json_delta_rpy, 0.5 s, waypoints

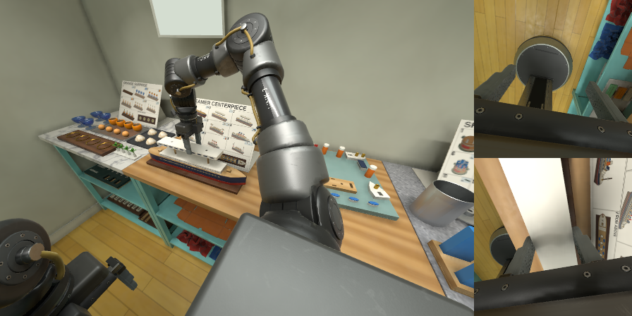R 510 -503 139, 0 0 -100, 6 -100 0, 58. L 316 -21 127, 0 0 -100, 0 -100 0, 110. Base. Head -63 35. Camera 90 -79 490, 37 -73 -58, -89 -45 0

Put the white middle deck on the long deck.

{"right": {"position": {"x": -0.8, "y": 0.4, "z": -10.5}, "rotation": {"roll": 0.1, "pitch": -0.1, "yaw": -0.7}, "grip": 0.42}, "left": {"position": {"x": -0.2, "y": 0.1, "z": 0.0}}, "base": {"forward": -0.2, "left": 0.1, "turn_left": 0.0}}
